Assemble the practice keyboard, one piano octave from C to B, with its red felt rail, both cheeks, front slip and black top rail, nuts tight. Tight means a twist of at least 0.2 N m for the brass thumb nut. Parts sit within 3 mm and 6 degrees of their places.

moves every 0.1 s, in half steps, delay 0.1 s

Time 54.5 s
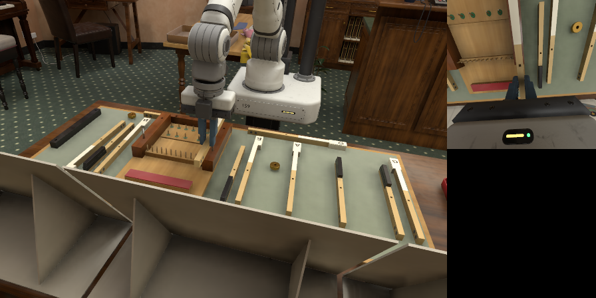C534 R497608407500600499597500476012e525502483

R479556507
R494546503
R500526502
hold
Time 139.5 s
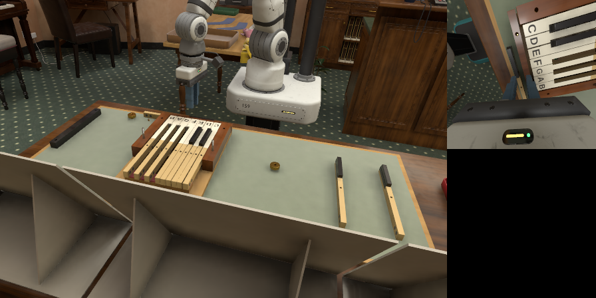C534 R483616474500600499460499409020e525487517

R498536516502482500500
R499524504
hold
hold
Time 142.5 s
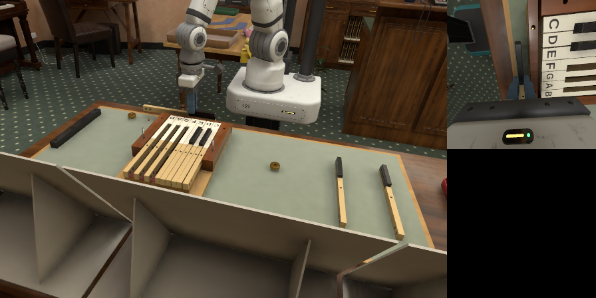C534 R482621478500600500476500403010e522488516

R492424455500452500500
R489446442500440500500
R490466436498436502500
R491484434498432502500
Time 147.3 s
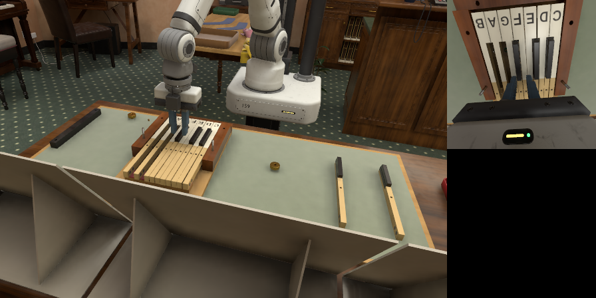C534 R479617434500600499597500476024e517497494

R606494476
R610500476
R610500476500500498500
R608500476
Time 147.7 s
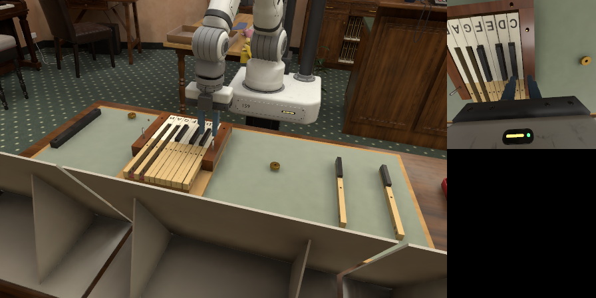C534 R497615430499600499597501476024e527495494

R608500476
R608500476
R610500476
R608500476
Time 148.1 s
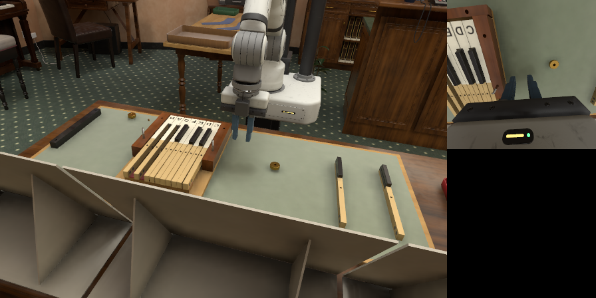C534 R522615425500600500597500476024e536494493

R608500474
R608500474
R608498474
R608498476
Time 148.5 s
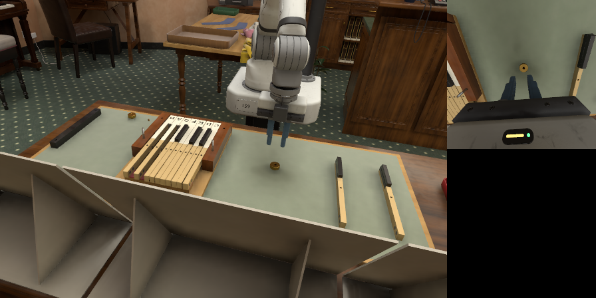C534 R544615420500600499597500476024e545495490

R608500476
R608502476502500498500
R606502476
R598512477
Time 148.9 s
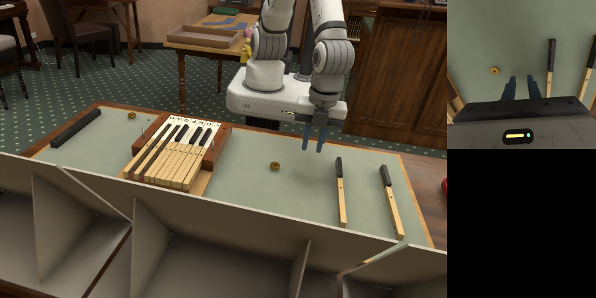C534 R563615415500600500597500476024e555497486

R583526481
R552536489
R523538495
R504524499498500500500
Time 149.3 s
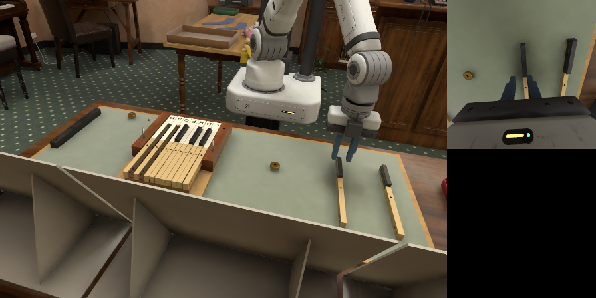C534 R582620411500600501597500476024e563502481

hold
hold
hold
hold
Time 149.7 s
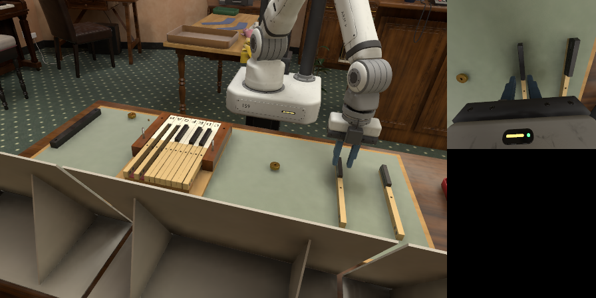C534 R583623411500600500597500476024e563504479

R500500500
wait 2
R503516496
R503530492
R503536492
R501530496
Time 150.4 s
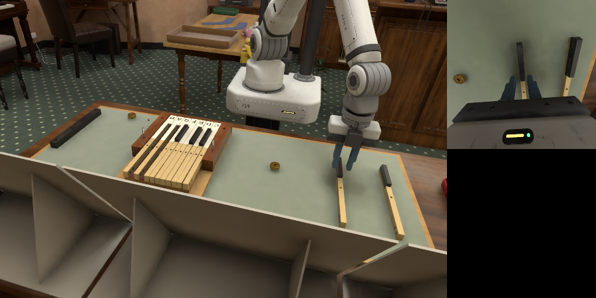C534 R583626410500600500597500476024e564505477

R500518502
hold
hold
R500498500500502500476
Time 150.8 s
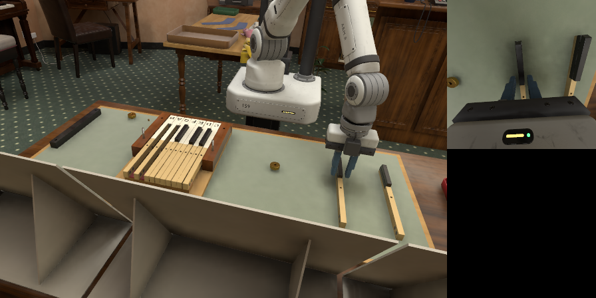C534 R583630410500600500597500476024e565507475

hold
R500498500500500500500
hold
hold
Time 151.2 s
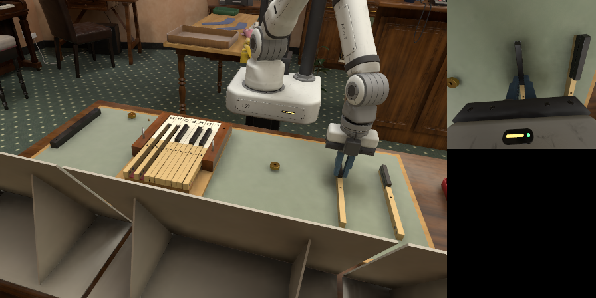C534 R583630410500600500597500475011e565507475

R500500500
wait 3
R500476500
R500450500
R496422501
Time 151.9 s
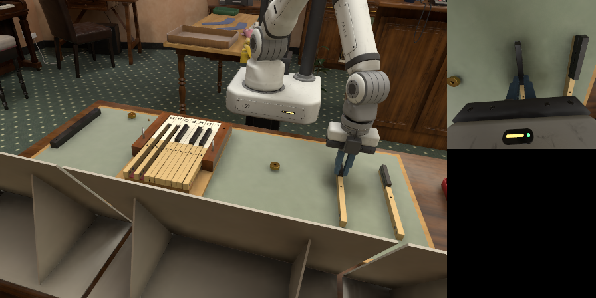C534 R584627410500600500597500475010e564507476

R489410505
R469410508
R446420513
R419444520
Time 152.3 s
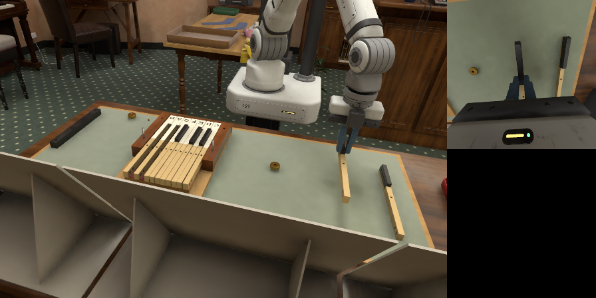C534 R579610411500600500597500475010e561499484

R400468523
R390488526
R387496528498500502500
R385500527
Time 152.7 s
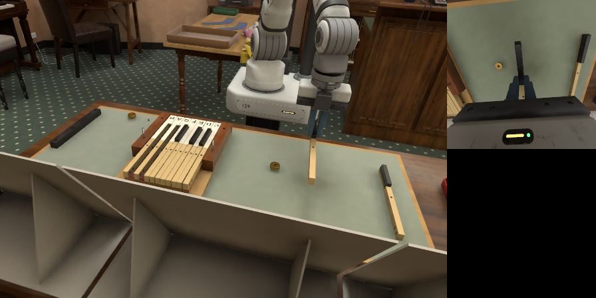C534 R559604415501600500597499475010e552494492

R385500529
R385500527
R385498527
R385498527498500502500
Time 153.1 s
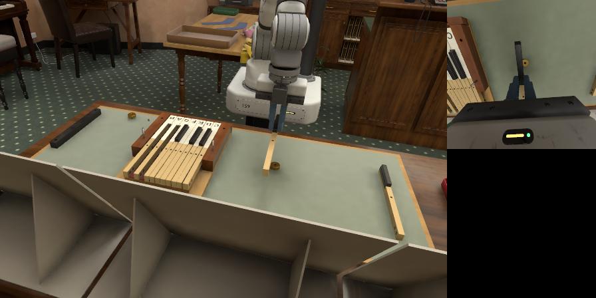C534 R539604420500600499597499475010e544491497

R385500527
R385500527
R385500527
R385500527
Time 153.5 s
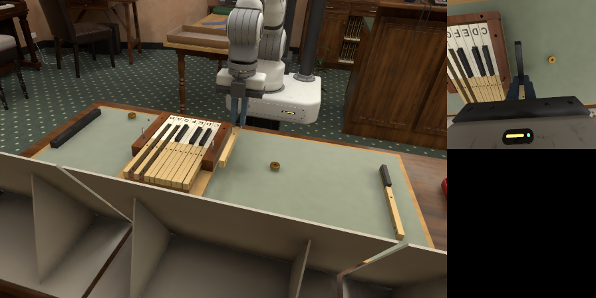C534 R513604426500600498597499475010e536491500

R385500527498500502500
R386500525
R386500525
R390506526
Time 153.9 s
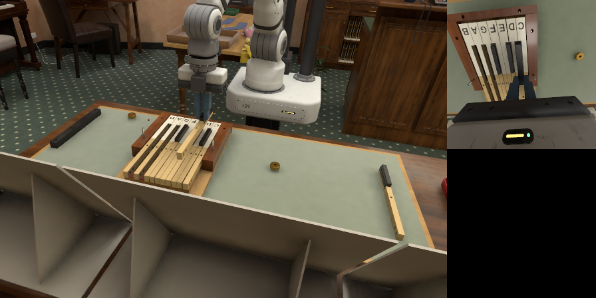C534 R490604432500600497597499475010e527491501

R396514525
R421534520
R446552511
R475558505
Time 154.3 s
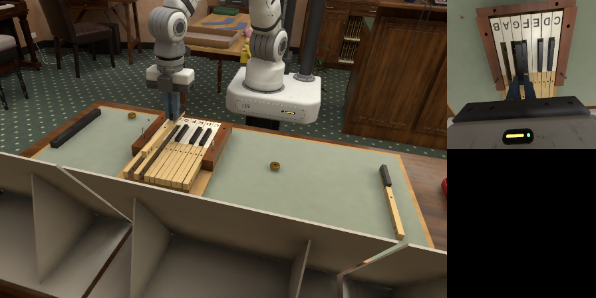C534 R471609437500600497597499475010e518495499

R492548501
R500528500498500502500
R500510500
hold
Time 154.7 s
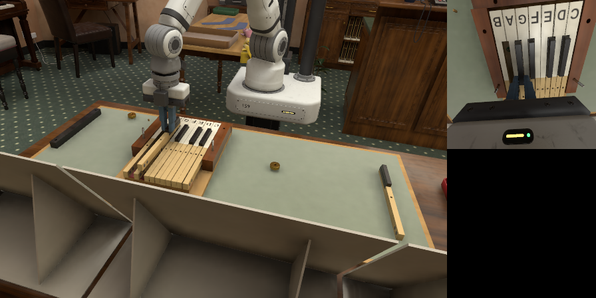C534 R469617437499600497597500475010e513498495

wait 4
R500502500
R500506500
R500510500
R500510500
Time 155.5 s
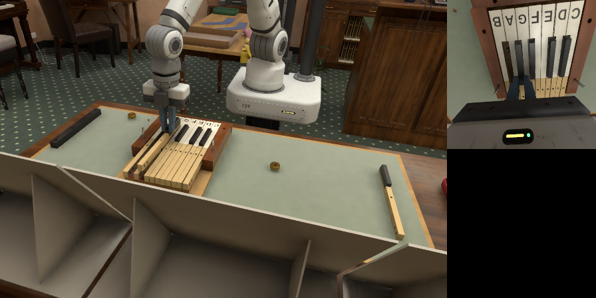C534 R469618437499600497597500475010e513498495

R500510500
R500510500
R500508500502500500500
R500508500
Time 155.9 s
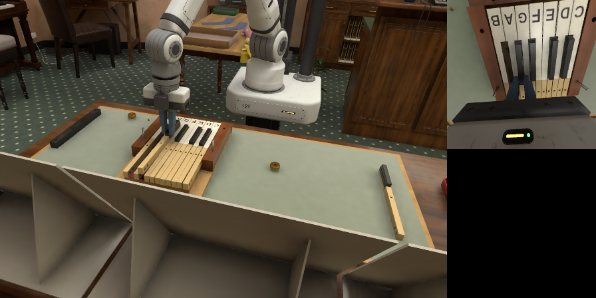C534 R469620437499600497597500475010e512499494

R500508500502500498500
R500508500502500498500
R500508500504500499500
R500508500
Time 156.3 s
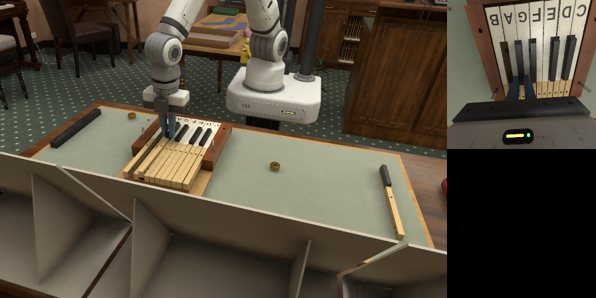C534 R469622437500600498597500475010e511501493

R500506500
hold
R500500500
hold
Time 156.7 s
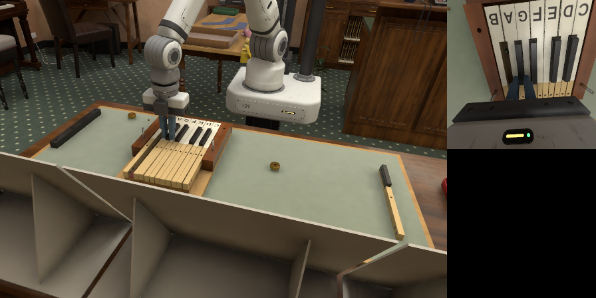C534 R469623437500600500597500475010e511501492

hold
R500502500502500500514
R500502500502500500505
hold
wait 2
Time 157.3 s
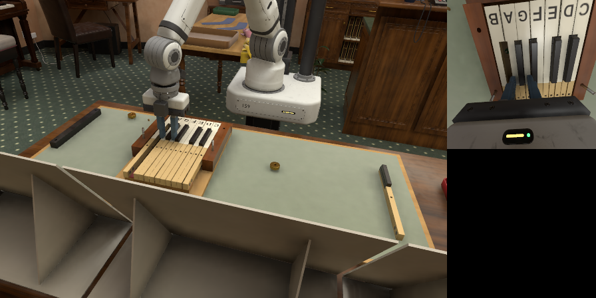C534 R469623437500600501597500475020e511502491

hold
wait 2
R506474499
R517454496500500500509
R552452489
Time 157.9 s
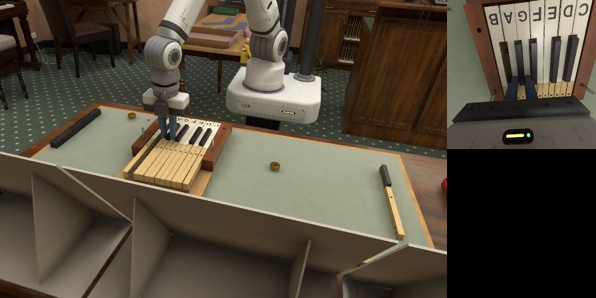C534 R469622436500600501597500475015e511501492

R587472481
R610488474
R617496473
R619500473
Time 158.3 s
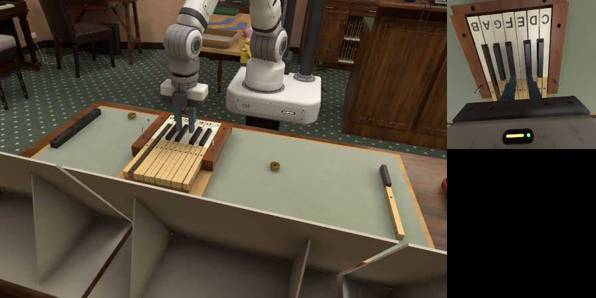C534 R484615433499600501597501475024e520496494

R619500473
R619500473
R619500473
R617500471
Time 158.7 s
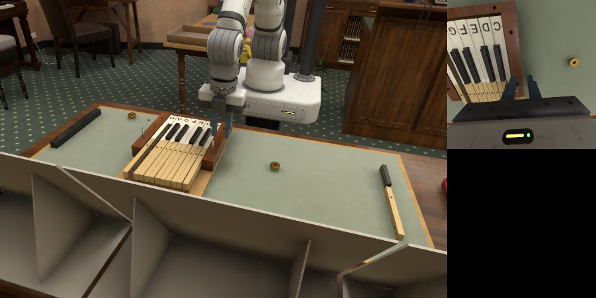C534 R508615428499600501597501475024e531494493

R617500471
R619500473
R619498473
R619498471
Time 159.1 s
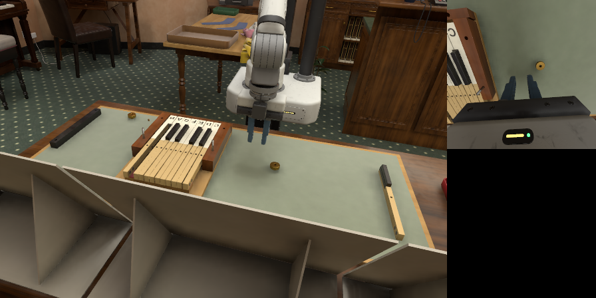C534 R532615422499600501597501475024e541494491

R617500471
R617502471
R617500473
R619498471
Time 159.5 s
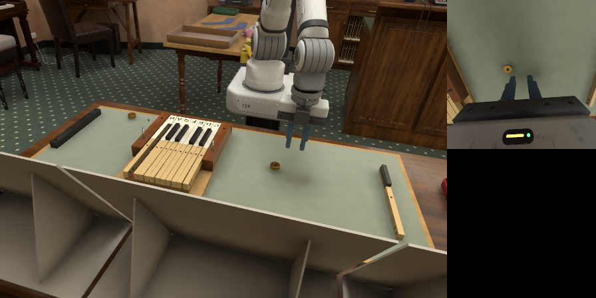C534 R553615417499600501597501475024e550496487

R619500471
R619500471
R617500473
R617500473
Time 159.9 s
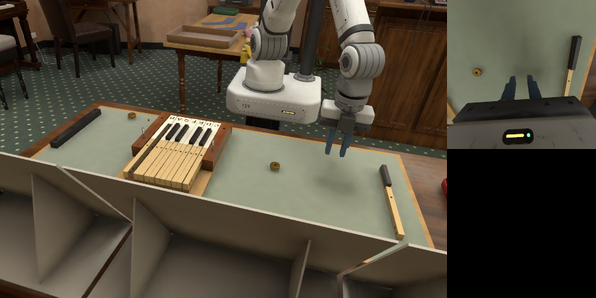C534 R580615411500600501597501475024e561500483

R617502473
R611512472
R596522476
R562536486
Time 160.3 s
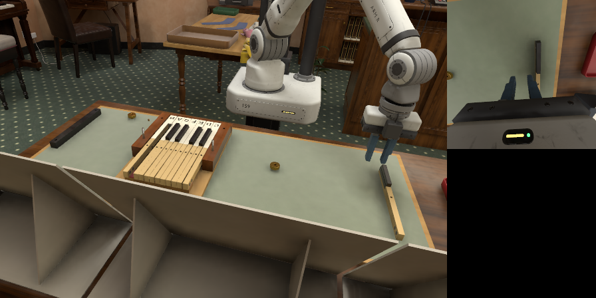C534 R603616405500600500597500475024e572507478

R529540494
R506528499
hold
hold
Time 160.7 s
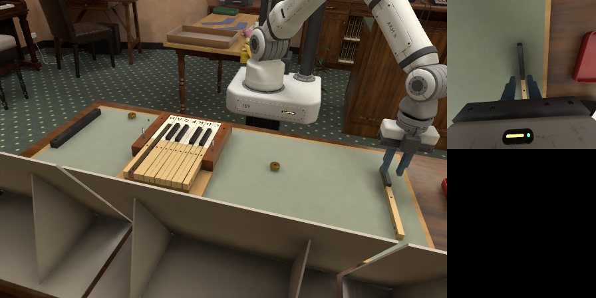C534 R612623403500600501597500475024e578513474

R498500500
hold
hold
hold
R503514496
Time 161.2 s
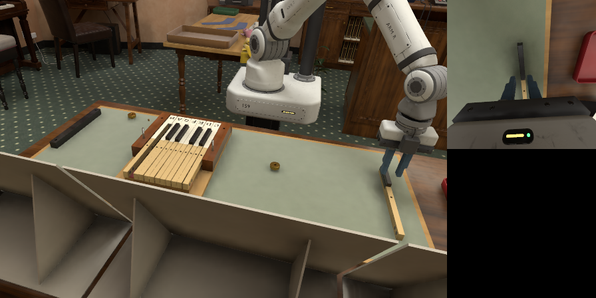C534 R611623403500600500597500475024e578513473

R503530492
R503538492500498500500
R501530496
R500516500
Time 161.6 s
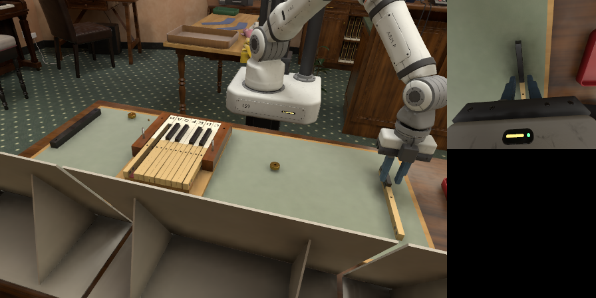C534 R612629402500600501597500476024e579516471

R500506500
hold
R500500502500500500476
hold
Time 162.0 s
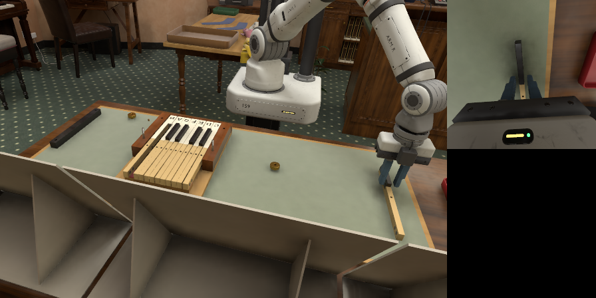C534 R612630402500600500597500476024e579517470

hold
hold
hold
hold
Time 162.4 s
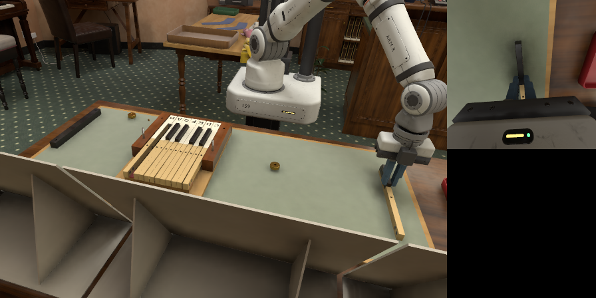C534 R612630402500600500597500476011e579517470

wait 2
R500476500
R498448500
R496420499
R488410502
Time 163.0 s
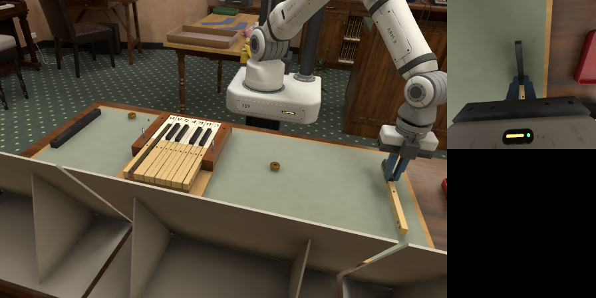C534 R612624402500600500597500476010e578515472

R469410506
R446420513
R420442522
R402466525
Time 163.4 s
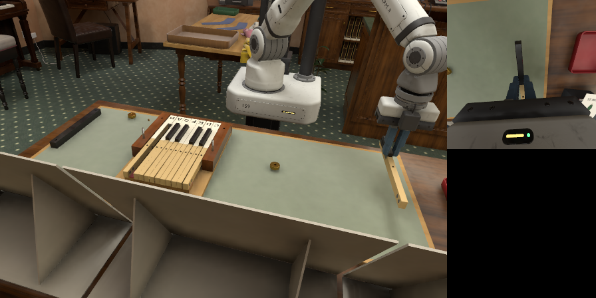C534 R604607404501600500597499476010e572506479

R389486528498500502500
R385496527
R385500529
R387500529
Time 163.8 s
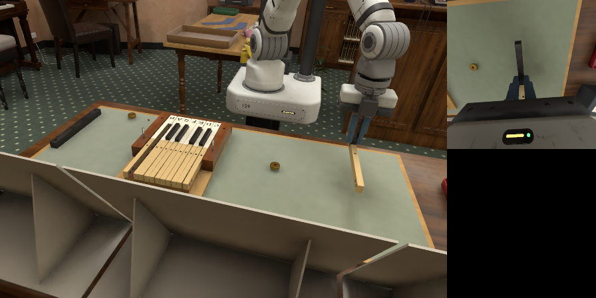C534 R582604409500600499597499476010e562498487

R385500527
R385498527
R385498527
R385500529
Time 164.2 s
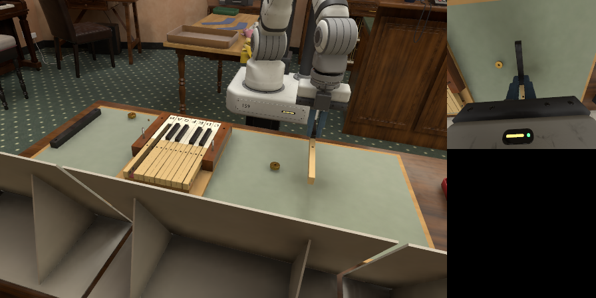C534 R559604415500600499597499476010e552494492

R385500529498500502500
R385500527
R387498528
R387498528
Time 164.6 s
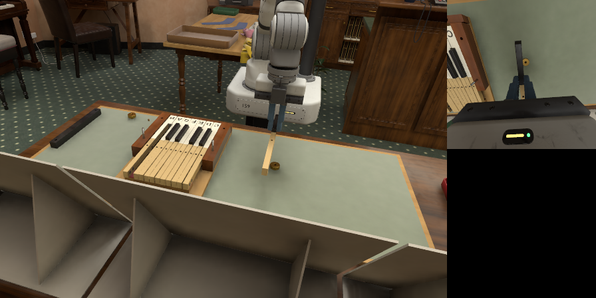C534 R536604421500600498597499476010e543491497

R385498527
R383500527
R385500527
R385500527498500502500
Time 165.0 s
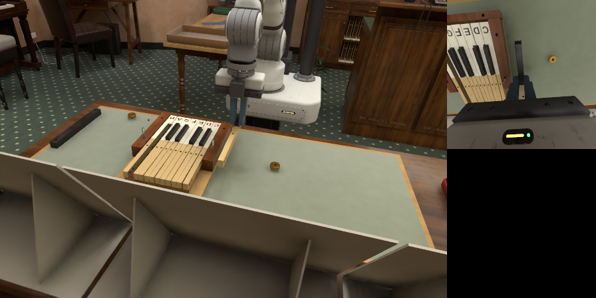C534 R512604426500600498597499476010e535491500

R385500527
R385500527
R385500527
R385500527
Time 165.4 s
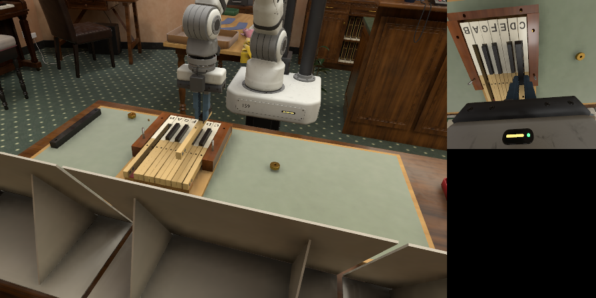C534 R489604432500600497597499476010e527492501

R388504526
R396514525
R421534518
R448552513
